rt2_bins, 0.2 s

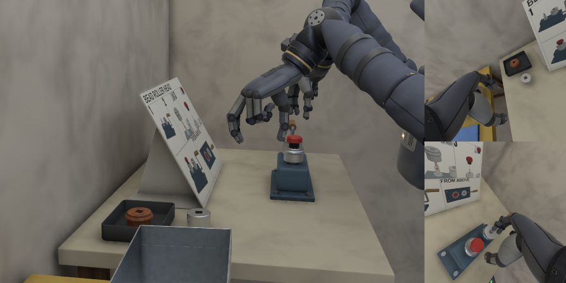R 390 -31 1009, 1 0 -100, 40 -92 0, 52, tips 15 13 124, 24 80 125, 6 80 126, -10 41 65, -22 39 59. L 482 330 1022, 0 0 -100, -97 -24 0, 64, tips 15 -7 124, 23 -86 126, 6 -87 126, -10 -41 66, -21 -39 60. Camera 465 1237 1215, 11 -97 -22, -99 -12 2

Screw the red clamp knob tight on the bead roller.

0 109 105 145 128 128 149 117 128 128 128 128 128 128 128 128 128 128 128 128 128 128 128 128 128 128 128 128 128 85 128 128 128 128 128 128 128 128 128 128 128 128 128 128 128
